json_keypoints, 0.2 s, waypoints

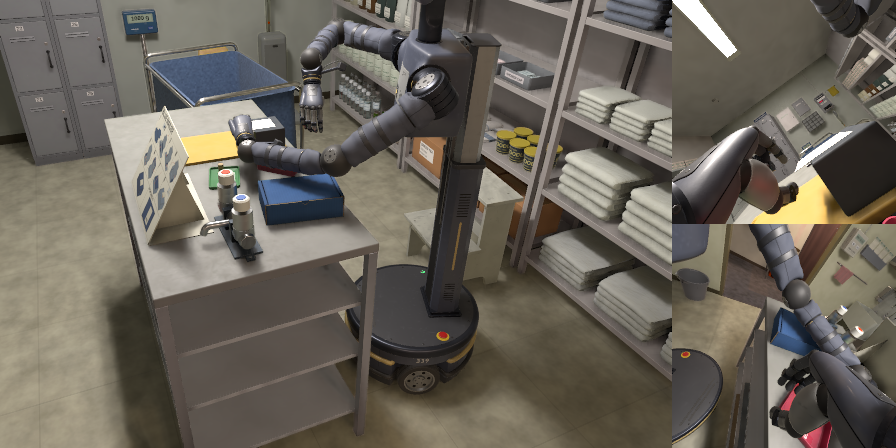R 374 -78 992, -10 -1 -99, 11 99 -2, 31, tips 15 24 124, 21 70 125, 4 70 125, -12 71 122, -28 73 109. L 635 -147 948, 18 -81 -56, -12 55 -83, 18, tips 15 -24 124, 15 -70 125, 6 -44 75, -10 -40 66, -22 -39 60. Base. Camera 448 1682 1748, -7 -83 -55, -100 6 2
{"right": {"points": [386.9, -76.8, 1111.4, 371.7, -103.4, 992.7, 377.2, -52.9, 991.5], "thumb": [14.7, 24.2, 124.1], "index": [21.0, 69.8, 125.3], "middle": [4.0, 70.2, 125.4], "ring": [-12.4, 70.5, 121.5], "little": [-27.6, 72.8, 109.4]}, "left": {"points": [614.0, -50.4, 1014.7, 633.0, -137.2, 932.0, 637.6, -157.7, 963.1], "thumb": [14.9, -24.1, 123.9], "index": [15.2, -69.6, 125.4], "middle": [6.1, -43.7, 74.5], "ring": [-9.7, -40.1, 65.9], "little": [-21.6, -39.2, 59.6]}, "base": [0.0, 0.0, 0.000]}

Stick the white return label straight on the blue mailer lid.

{"right": {"points": [387.0, -77.3, 1111.4, 371.8, -103.8, 992.6, 377.3, -53.3, 991.5], "thumb": [14.6, 23.8, 124.1], "index": [21.0, 70.0, 125.3], "middle": [4.0, 69.7, 124.7], "ring": [-12.4, 70.4, 121.5], "little": [-27.6, 73.0, 109.4]}, "left": {"points": [612.8, -72.3, 1009.3, 631.9, -159.5, 927.0, 636.3, -179.8, 957.8], "thumb": [14.7, -24.1, 123.9], "index": [14.7, -69.8, 125.4], "middle": [6.1, -43.3, 74.7], "ring": [-9.8, -40.2, 65.4], "little": [-21.5, -39.2, 59.7]}}
